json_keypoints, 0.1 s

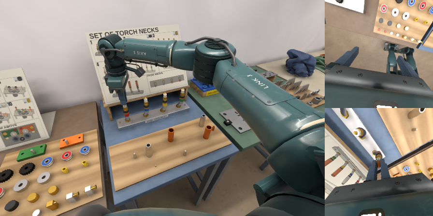R 582 -77 959, 0 0 -100, -92 39 0, 11. L 314 364 1067, 0 0 -100, 0 -100 0, 110. Base. Head -24 41. Camera 106 -34 1312, 69 -31 -65, -41 -91 0
{"right": {"points": [582.8, -77.2, 1079.1, 596.7, -83.3, 959.1, 568.3, -71.1, 959.2]}, "left": {"points": [314.1, 363.7, 1186.9, 314.1, 298.7, 1066.9, 314.1, 428.7, 1066.9]}, "base": [0.0, 0.0, 0.000], "head": [-0.419, 0.714]}

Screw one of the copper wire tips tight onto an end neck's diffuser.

{"right": {"points": [582.4, -77.0, 1079.2, 588.8, -85.0, 959.2, 576.3, -69.4, 959.2]}, "left": {"points": [314.1, 363.7, 1186.9, 314.0, 298.7, 1066.9, 314.0, 428.7, 1066.9]}, "base": [-0.1, -0.1, 0.000]}
